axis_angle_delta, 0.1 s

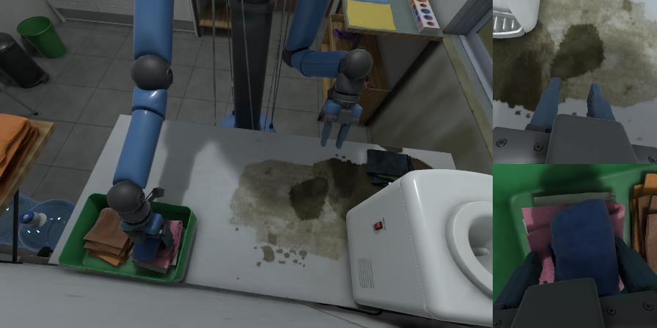R 737 -176 817, 28 5 -96, 1 -100 -5, 92. L 390 320 951, 53 0 -85, 0 -100 0, 36. Base. Camera 806 102 1540, -45 -5 -89, -15 99 2

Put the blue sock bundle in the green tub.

right position: 0.0 0.7 0.2; rotation: -1.00 0.06 0.00 0.5
left position: 0.0 0.0 0.0
base: 0.0 0.0 0.0
